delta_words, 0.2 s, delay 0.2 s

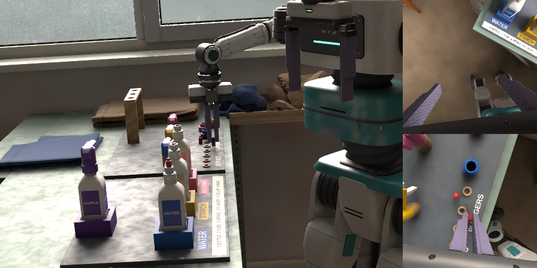R 1 567 1955, 0 100 0, 100 0 9, 10. L 209 277 1241, 0 100 0, -57 0 82, 128. Base. Camera 610, -2 27 96, 100 6 0

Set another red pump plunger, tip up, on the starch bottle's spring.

R left 7 up 56 near 44 cw 1 close 3 L right 0 B500500500
